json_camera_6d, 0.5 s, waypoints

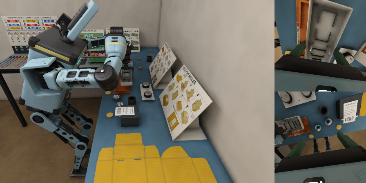R -115 -155 1009, -1 83 55, 7 55 -83, 110. L -89 -127 1308, 1 83 55, 100 -3 4, 89. Base. Camera 700, 1 -84 -55
{"right": {"position": [-0.115, -0.155, 1.009], "rotation": [0.998, -0.032, 0.060, 0.067, 0.551, -0.832], "gripper": 0.110}, "left": {"position": [-0.089, -0.127, 1.308], "rotation": [-0.054, -0.552, 0.832, 0.999, -0.034, 0.042], "gripper": 0.089}, "base": [0.000, 0.000, 0.000]}

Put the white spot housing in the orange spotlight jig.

{"right": {"position": [-0.114, -0.155, 1.010], "rotation": [0.998, -0.029, 0.060, 0.066, 0.548, -0.834], "gripper": 0.110}, "left": {"position": [-0.089, -0.102, 1.324], "rotation": [-0.055, -0.552, 0.832, 0.998, -0.025, 0.049], "gripper": 0.079}, "base": [-0.001, 0.000, 0.000]}
